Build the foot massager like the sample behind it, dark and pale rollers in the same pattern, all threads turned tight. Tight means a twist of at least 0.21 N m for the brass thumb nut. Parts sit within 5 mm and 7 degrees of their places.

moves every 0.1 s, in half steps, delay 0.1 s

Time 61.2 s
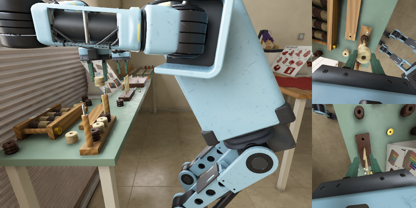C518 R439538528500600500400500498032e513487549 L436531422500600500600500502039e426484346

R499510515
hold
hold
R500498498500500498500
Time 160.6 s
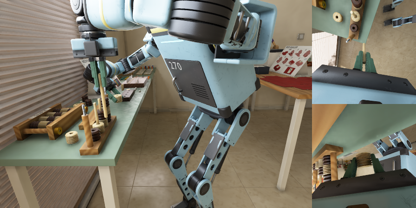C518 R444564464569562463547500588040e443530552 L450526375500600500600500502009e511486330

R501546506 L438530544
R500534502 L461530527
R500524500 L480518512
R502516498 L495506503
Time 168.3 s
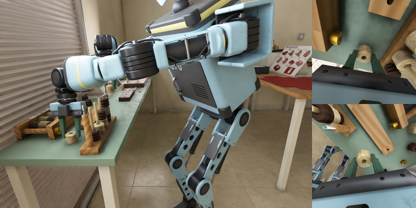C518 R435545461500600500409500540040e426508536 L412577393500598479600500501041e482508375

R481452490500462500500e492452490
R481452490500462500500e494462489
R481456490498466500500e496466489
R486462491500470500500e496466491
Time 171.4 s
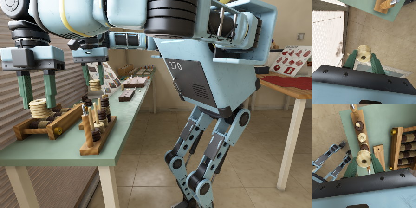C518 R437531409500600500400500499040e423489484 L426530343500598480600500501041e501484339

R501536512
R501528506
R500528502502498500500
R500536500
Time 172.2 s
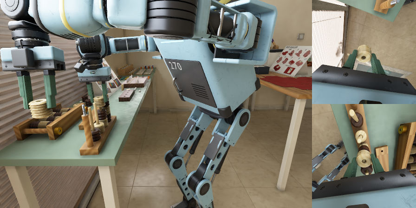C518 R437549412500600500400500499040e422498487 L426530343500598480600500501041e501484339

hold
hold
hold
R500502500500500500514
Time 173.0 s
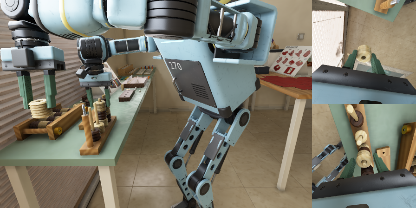C518 R437552412500600500400500499054e422500487 L426530343500598480600500501041e501484339

R498454502 L511494541
R490430519 L516488568
R475420546e490454547 L521486588
R459434574500500498500e488462576 L523488599
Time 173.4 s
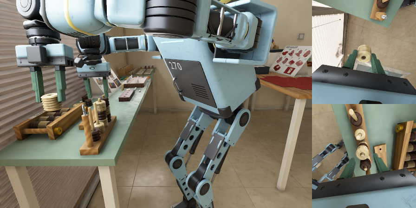C518 R436541414500600500400500498054e421496489 L429529353500598479600500501041e501483339

R445462598e490484598 L524490601e488482519
R439490609500500500506e497500609 L523494599e481476525
R440510611e503508612 L522500595e482482530
R441522609502500500500e511514610 L519508580e483482528
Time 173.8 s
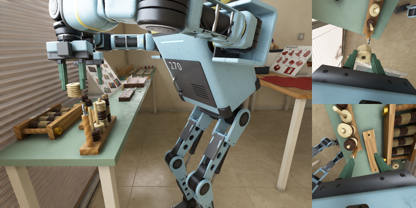C518 R424535436500600499400500499060e419491509 L434527375500598479600500501041e498480343

R441528609e518516605 L514518558e486482519
R441532607e525516599 L507518533500500500500e491496514
R443538606e530516592 L503510514
R442542604e535514587 L500502502
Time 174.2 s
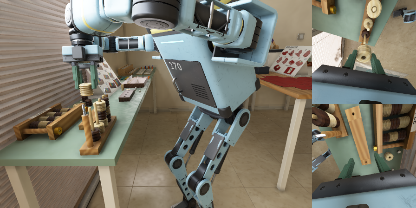C518 R409542462500600500400500498060e425495537 L437530386500598479600500501041e495478348

R444548604e537516578
R444548604e537512568
R446556601e535512558
R449556595500500500500
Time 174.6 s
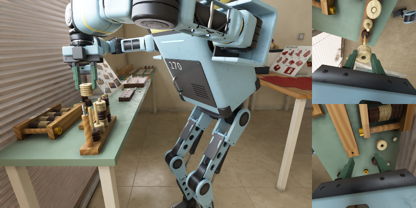C518 R396553484500600500400500499060e433498552 L437530386500598479600500501041e495478348

R453556586
R463554567
R477548546
R489532525
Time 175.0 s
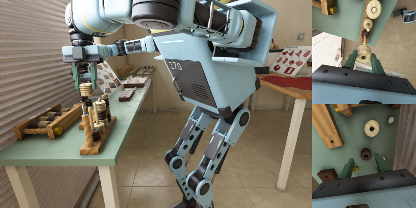C518 R389564498500600500400500499060e437500557 L437530386500598479600500501041e495478348

R496512509
hold
hold
hold
hold
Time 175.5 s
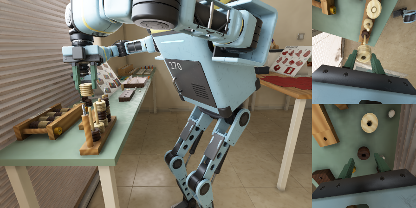C518 R387566500500600500400500499060e437501558 L437530386500598479600500501041e495478348

R500520498 L500524498
R500538498502500500500 L497548497
R502542500 L497552497
R502536500500500500469 L498538498
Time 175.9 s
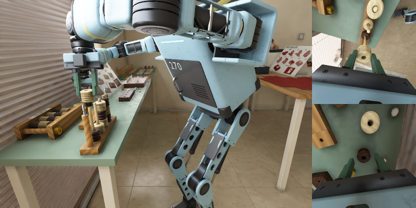C518 R387572500500600501400500499060e437503557 L436538385500598479600500501041e495482347

R502520502 L500530500
L502530500
R500500500 L502542500
L500556500
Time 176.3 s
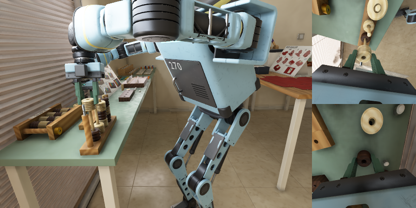C518 R388575500500600500400500499041e437504557 L436545385500598479600500501041e495486347

L500562500
L500564500
L500558500
L500548500
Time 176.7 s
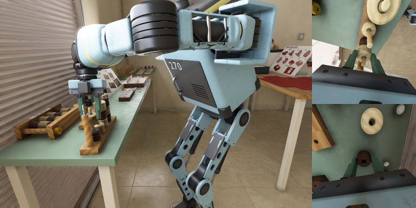C518 R388575500500600500400500499040e437504557 L436558385500598479600500501041e494491347

L500528500
hold
hold
L500502500500502500513
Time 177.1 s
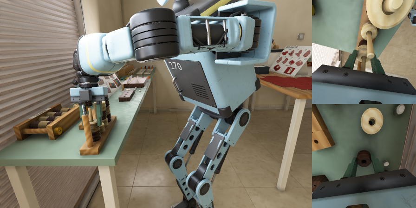C518 R388575500500600500400500499040e437504557 L436562385500598479600500501041e494495347

hold
hold
hold
R502486491 L500484500
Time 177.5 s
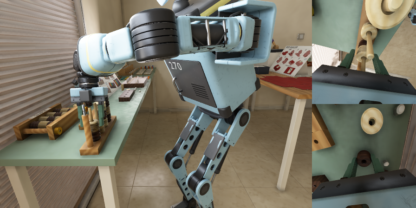C518 R388575500500600500400500499040e437504557 L436563385500598479600500501054e494495347

R509462476 L500458500
R522442448e486484484 L501426496500496500500
R536436421e478482472 L505402487502492500500
R546438398e468486454 L509400463504482501500
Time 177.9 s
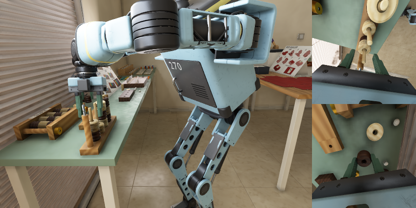C518 R391566492500600500400500499040e436502556 L437551385501598479600500502054e494490347

R549444392e463490442 L515418434506468501500
R550446387e461490431 L519448408508456500492e551474450
R552448387e464492426 L522486393511450502500
R552448387e466488415 L523512387511446504500
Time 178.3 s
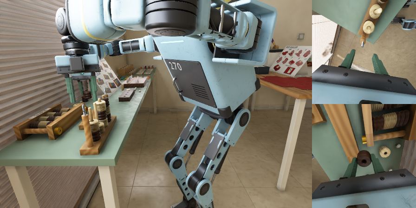C518 R402554469500600501400500499040e428500544 L440536369504599485596500528046e502482339

R551452385e468484407 L523530387509446504500
R551452385e472480398 L523538387509448506500
R552454387e478480398 L521542389508448507500
R552454387498500500500e487478390 L519540396508450507500
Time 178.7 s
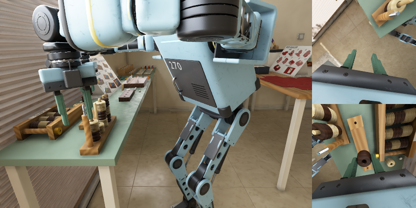C518 R415542441500600501400500499040e420495517 L446544341504600495574500568046e518487325

R552458387e495478391 L517540406506456507500
R551458385e504476385 L514532421504464507500
R553462384e514480381 L512528442503472503500
R552462387e523476385 L507514464500482502500
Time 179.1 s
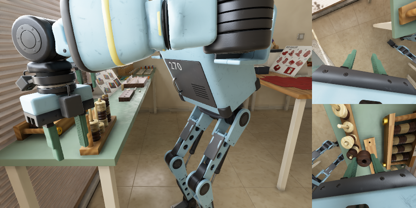C518 R426534419500600501400500499040e420491499 L449551325501600500553500584046e524491321

R549470395e531474393 L501506485
R541482412
R531496434
R518504461
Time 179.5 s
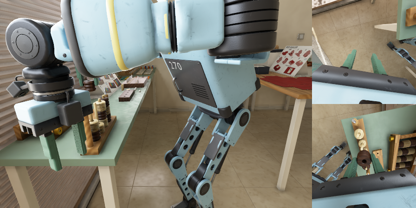C518 R436528398500600501400501499040e426486475 L449552322500600500549500587046e526492320

R507502484
hold
hold
hold
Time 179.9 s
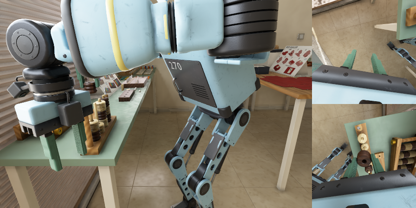C518 R437529395501600500400501499040e428487470 L449552322501600499549500587046e526492320

hold
R498524511
R498544519
R500546518
R501536512
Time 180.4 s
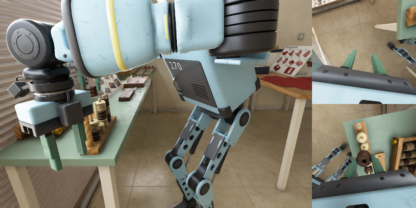C518 R437534397500600500400500498040e427490473 L449552322501600499549500587046e526492320

R501532506500500502500
R500532502
R500542500
R498554500e499524504
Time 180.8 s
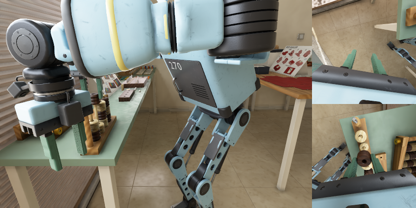C518 R437542398500600500400500499040e426495474 L449552322501600499549500587046e526492320

R500562500e499526504
R500564500
R502558500
R500548500
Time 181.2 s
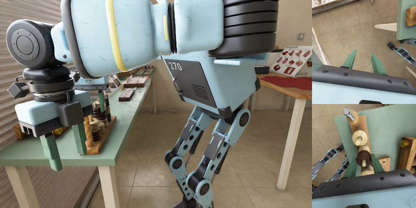C518 R437554398500600500400500499040e426500475 L449552322501600499549500587046e526492320

R500528500
hold
hold
hold
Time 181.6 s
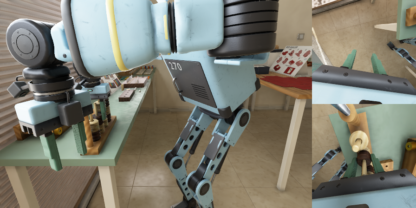C518 R437561398500600500400500499040e427504475 L449552322501600499549500587046e526492320

R500502500500500500514
hold
hold
hold
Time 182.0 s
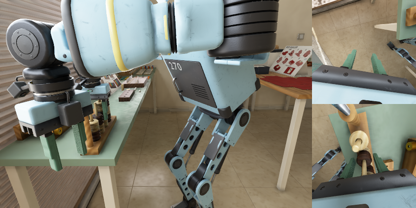C518 R437561398500600500400500499054e427504475 L449552322501600499549500587046e526492320

R500482500
R498454500
R492424510500502500500
R482402528500506500500e487446525
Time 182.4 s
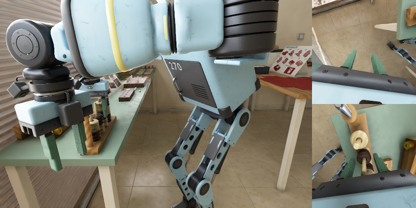C518 R437556398500600500400500499054e426502475 L449552322501600499549500587046e526492320

R462406553500512500500e481446553
R445432577500518500500e476464581
R432462594500522498506e477484593
R428488603500524498500e481498604
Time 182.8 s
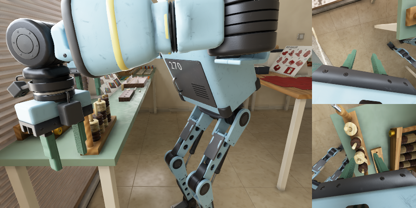C518 R429538409499600500400499507054e422492486 L449552322500600500549500587046e526492320

R428506605500524500500e489506601
R428522605502524500500e496512597
R427530601502524500500e502514596
R429538601502524500500
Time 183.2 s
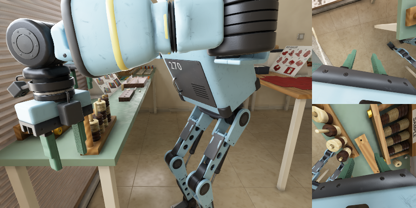C518 R413538432500600500403500525060e419493508 L449552322500600499549500587046e526492320

R431542600500522500500
R431544598500522502500 L500496500500500502500
R433550598502522502500
R434556596500522500500e519514559
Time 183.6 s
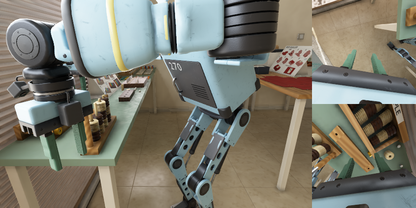C518 R398547453500600500409500542060e422497527 L449552322500600500549500587046e526492320

R438558591500522500500
R444558581500518502500
R457556566502514502500 L500502500
R469544545500510500500
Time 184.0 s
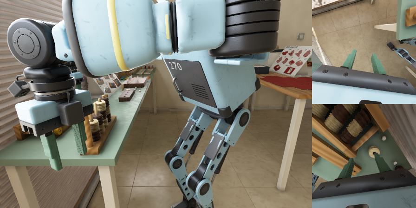C518 R384559473500600500417500555060e426501538 L449552322500600500549500587046e526492320

R483530524500506500500
hold
R500502500
hold
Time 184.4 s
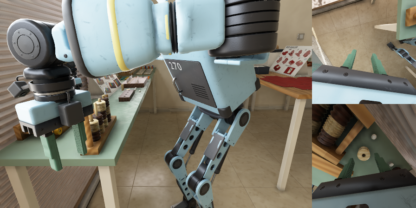C518 R379566479500600500420500560060e427504540 L449552322500600500549500587046e526492320

hold
hold
R500520500
R500538500
R500544500
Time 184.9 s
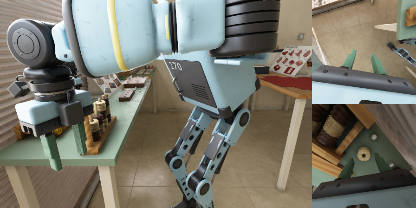C518 R380569479500600500420500560060e427505539 L449552322500600500549500587046e526492320

R500534500
R502520500
hold
hold
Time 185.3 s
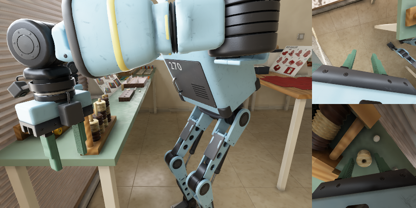C518 R380575479500600500420500560060e427507539 L449552322500600500549500587046e526492320

R500500500500500500469
hold
hold
hold
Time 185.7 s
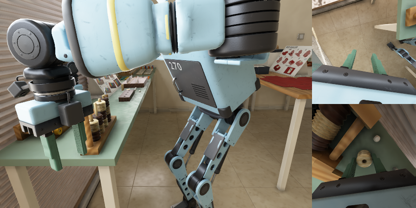C518 R380575479500600500420500560041e427507539 L449552322500600500549500587046e526492320

hold
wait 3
R502470498e499480504
R505434493
R513404477500496500500
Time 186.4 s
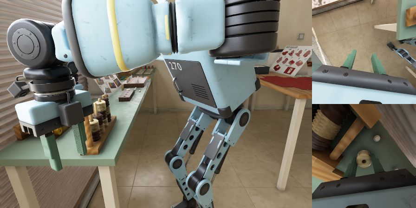C518 R380573479500600500420500560041e427506539 L449552322500600500549500587046e526492320

R524394460500492500500
R536394439500486500500
R548406426500484498500e484464463
R557422414500482498500e481466449
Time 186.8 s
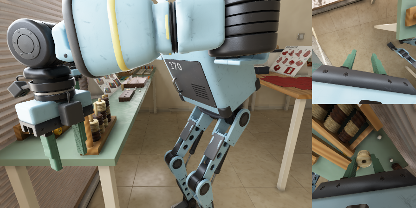C518 R385551471499600500416499555041e425499537 L449552322500600500549500587046e526492320

R562432407500480500500e481472439
R565444402500478500500e484476432
R566452398500478498500e486478423
R568460396500478500500e488480415
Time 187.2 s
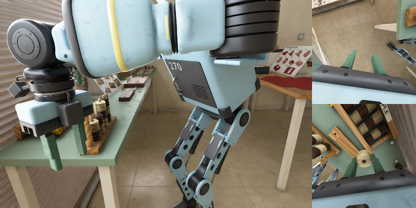C518 R399536451500600500409499541041e421492524 L449552322500600500549500587046e526492320

R570468395500476500500e493480408
R571470393498476500500
R571476393498476498500
R573486392500476498500
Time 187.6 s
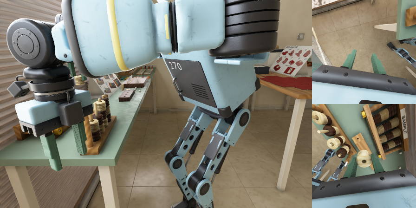C518 R416527426500600500403500522041e420487499 L449552322500600500549500587046e526492320

R571490393500476500500e520486393
R567496400500478500500e526486402
R561504409498480500500
R547514431498484500500
